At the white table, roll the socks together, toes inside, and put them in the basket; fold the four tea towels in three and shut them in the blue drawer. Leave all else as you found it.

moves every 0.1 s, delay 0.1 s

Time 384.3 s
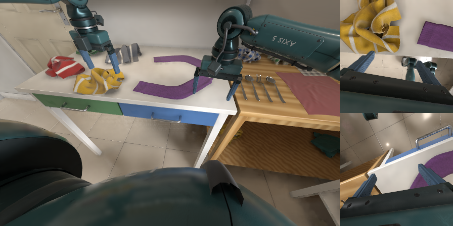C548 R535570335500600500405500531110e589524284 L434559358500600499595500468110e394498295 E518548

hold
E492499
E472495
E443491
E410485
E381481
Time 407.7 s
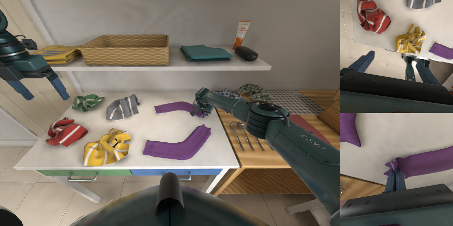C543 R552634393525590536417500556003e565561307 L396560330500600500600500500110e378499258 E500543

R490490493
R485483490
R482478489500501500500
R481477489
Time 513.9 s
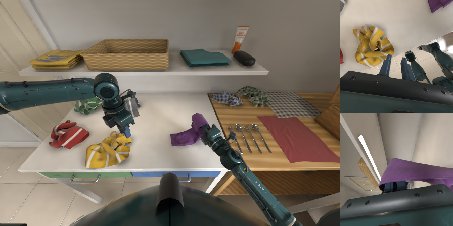C543 R531605351456493590522596519005e587609234 L454599323500600500577500436026e387535289 E500543

R500500500512502477500
R500501500512502476500
R500500500511502476500
R500499500511502477500
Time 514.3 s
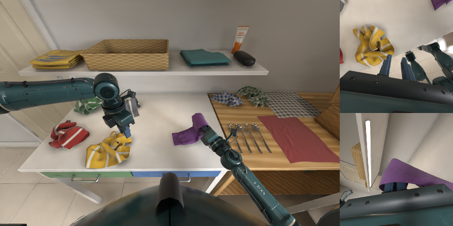C543 R531605351456493590553578532005e586609233 L454599323500600500577500436026e387535289 E500543

R500499500511501477500
R500500500512501477500
R500500500512502477500e496502498
R500502500511502477500
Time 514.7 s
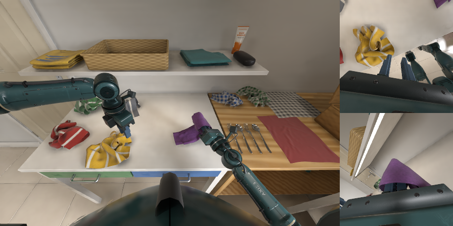C543 R531605351456493590576550541005e586609233 L454599323500600500577500436026e387535288 E500543

R501499501512502476500e520490510
R500500500511501476500e523487512
R500499500511501477500e524486513
R500500500511502477500
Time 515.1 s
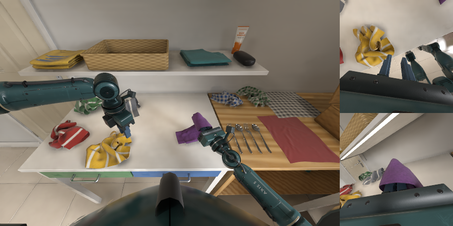C543 R531605351456493590588514545005e592607236 L454599323500600500577500436026e387535289 E500543

R500500500512502476500
R500500499512502476500e507496504
R500500500511502477500
R500499500511501477500
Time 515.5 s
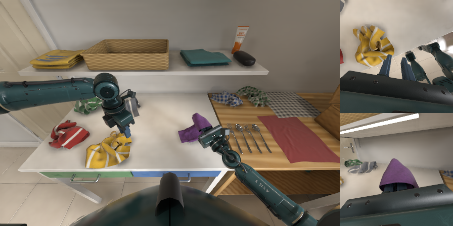C543 R531605351456493590588477541005e596604239 L454599323500600500577500436026e387535289 E500543

R500499500512501476500
R500500500511502477500
R500501500507501486500
hold
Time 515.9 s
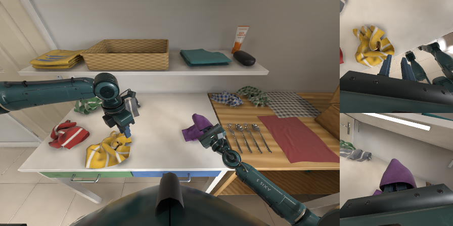C543 R531605351456493590576444533005e598602240 L454599323500600500577500436026e387535289 E500543

hold
hold
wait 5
R500499500500501499500
R499498500503501496500
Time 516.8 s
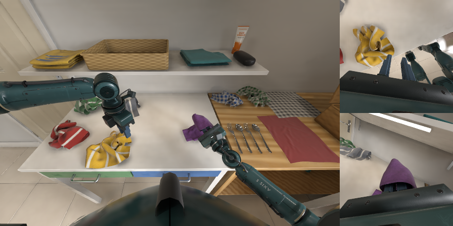C543 R531605351456493589575443533005e598602240 L454599323500600500577500436026e387535289 E500543

R498497499507500489500
R497496499511500481500e496502498
R496495499516501473500e491506495
R496496499519502468500e487508493
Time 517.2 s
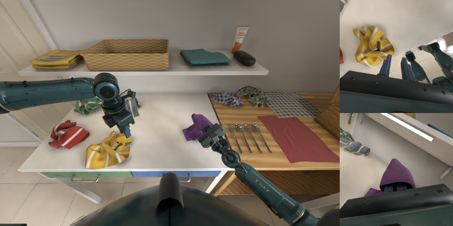C543 R530603351455491589563426524005e597603240 L454599323500600500577500436026e387535288 E500543

R497498499520503464500e487508492
R500500500519504462500
R502503500518504462500
R503505501515505465500
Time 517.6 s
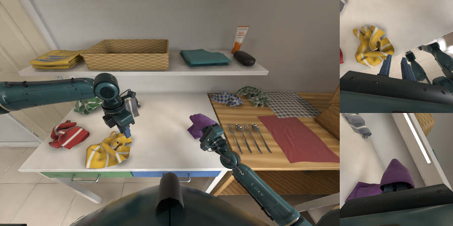C543 R530603351454490588516401497005e592607237 L454599323500600500577500436026e387535289 E500543

R504506501511505472500
R503504501508503480500
R502502501504502489500
R501501501501501496500
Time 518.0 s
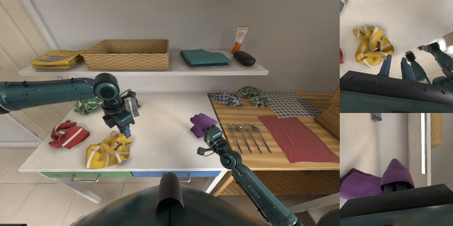C543 R531605351456493589480404482005e588609234 L454599323500600500577500436026e387535289 E500543

hold
hold
hold
hold
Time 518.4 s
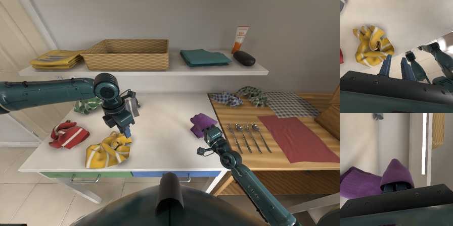C543 R531605351456493590478404482005e586609233 L454599323500600500577500436026e387535289 E500543

hold
hold
hold
R500500500501500499500
hold
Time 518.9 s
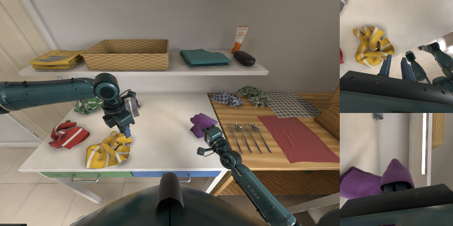C543 R531605351456493590479404482005e586609233 L454599323500600500577500436026e387535289 E500543

R500500500504500492500
R500500500509501481500
R500500500513502473500
R500500500514502471500
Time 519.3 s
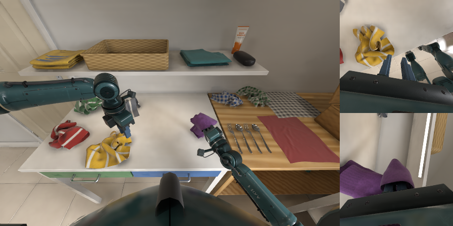C543 R531605351456493590462411474005e587609234 L454599323500600500577500436026e387535289 E500543

R500500500514502471500
R500500500515502470500
R500500500515502470500
R500500500514502471500
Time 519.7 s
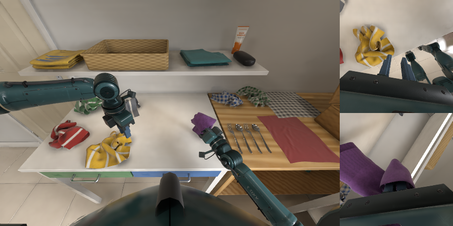C543 R531605351456493589429443460005e587609234 L454599323500600500577500436026e387535289 E500543

R500500500514503471500
R500500499514503471500
R500500499511502478500
hold
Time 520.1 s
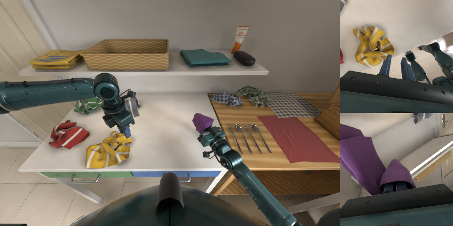C543 R531605351456493590412485456005e587609234 L454599323500600500577500436026e387535289 E500543

R500500501501500497500
hold
R500500500
hold
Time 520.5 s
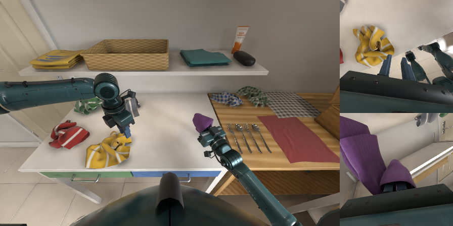C543 R531605351456493590411491456005e587609234 L454599323500600500577500436026e387535289 E500543

hold
hold
hold
hold
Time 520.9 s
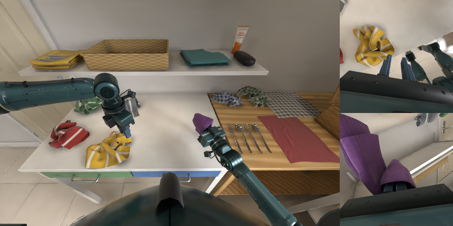C543 R531605351456493590411490456005e587609234 L454599323500600500577500436026e387535289 E500543

hold
hold
hold
hold
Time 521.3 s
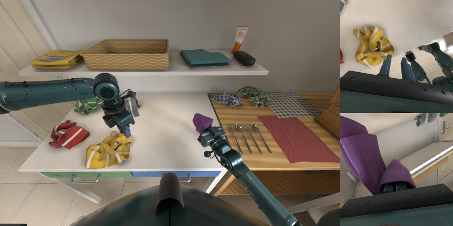C543 R531605351456493590411490456005e587609234 L454599323500600500577500436026e387535289 E500543

hold
hold
hold
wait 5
L504499502500498500503
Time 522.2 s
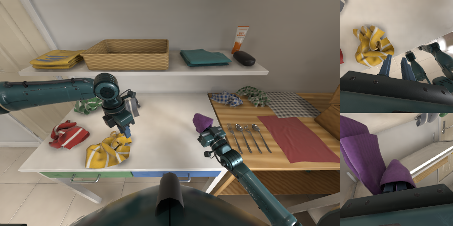C543 R531605351456493590411490456005e587609234 L454599323500600500577500436026e387535289 E500543

L509498504500495500507
L517496507500492500500
L524494511500488500506
L529492513500486500500
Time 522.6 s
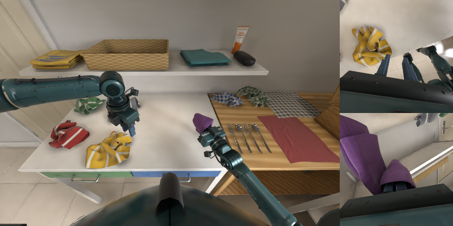C543 R531605351456493590411490456005e587609234 L459598325500600500582500443037e390535291 E500543

L530492514500485500505
L530492514500485500500
L530492514501484500506
L530492514501484500500e528493514
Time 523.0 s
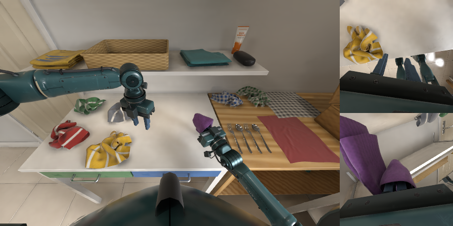C543 R531605351456493590411490456005e587609234 L471594331499600499593500462048e401534299 E500543

L530492514501485499506e529493513
L531492514500485499500e530495512
L531492514500485499505
L530493514500485500500
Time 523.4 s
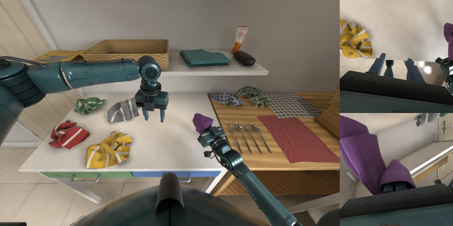C543 R531605351456493590411490456005e587609234 L484591336500600499599500484060e414531305 E500543

L530492514501485500506
L531492513501484500500
L531492514501485500503
L531495513500486500500
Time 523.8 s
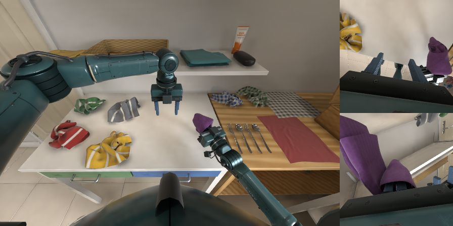C543 R531605351456493590411490456005e587609234 L497588342500600500600501507070e428530309 E500543

L531498513500487499500
L532502512501489499500e537501501
L533505512501490500500e540500498
L534506511501490500500
